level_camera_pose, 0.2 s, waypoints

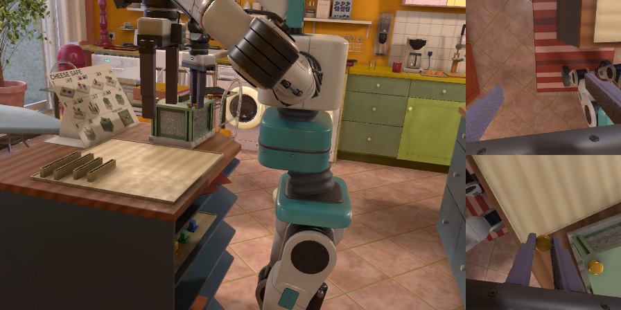R -106 304 1437, 0 100 0, -64 0 77, 24. L -134 185 846, 0 100 0, 16 0 99, 128. Base. Camera 1356, 2 32 95, 100 -5 0
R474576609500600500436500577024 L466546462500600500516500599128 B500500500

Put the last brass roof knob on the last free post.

R470573621500600500425500566015
